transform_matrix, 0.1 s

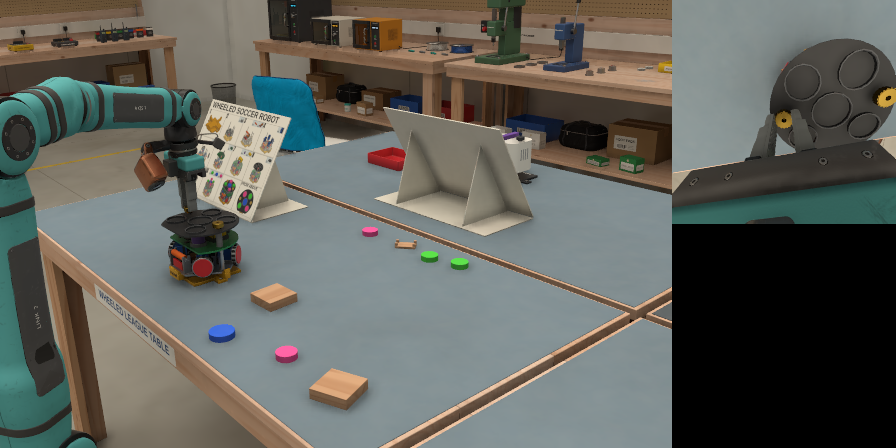R 513 337 145, 1 0 -100, 7 -100 0, 21. Base. Camera -100 -1189 670, 52 78 -34, 82 -57 -4
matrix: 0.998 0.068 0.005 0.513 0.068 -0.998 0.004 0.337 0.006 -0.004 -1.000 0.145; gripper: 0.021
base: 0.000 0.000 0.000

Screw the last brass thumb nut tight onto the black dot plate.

matrix: 0.998 0.069 0.006 0.513 0.069 -0.998 0.003 0.337 0.006 -0.002 -1.000 0.149; gripper: 0.000
